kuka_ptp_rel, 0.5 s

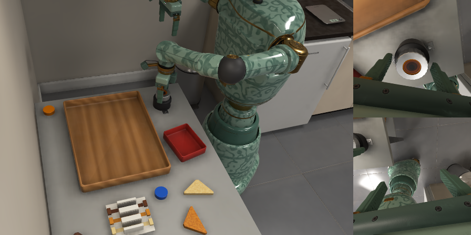R joints 112 49 -76 126 -116 131 -147, 365 -190 1099, 0 0 -100, 0 -100 0, 110. L joints 110 13 -110 94 -105 85 -170, 473 21 922, 0 0 -100, -67 -74 0, 80. Torso joints 290. Base. Camera 1042 997 1891, -40 -60 -70, -88 46 12

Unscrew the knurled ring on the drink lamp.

L: PTP_REL {A1 0.05, A2 0.04, A3 0.01, A4 0.21, A5 0.03, A6 0.04, A7 0.13}
L: GRIP(49.0)
